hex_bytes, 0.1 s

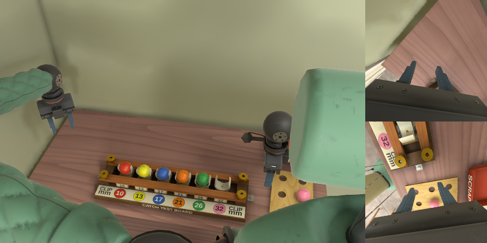R 256 913 753, 0 100 0, 20 0 98, 57. L -427 881 949, 0 100 0, 92 0 39, 50. Base. Camera 1022, -1 67 74, 100 1 0

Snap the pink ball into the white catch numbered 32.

6AD81F82F8008008007BF8008008008008008008BD800800800
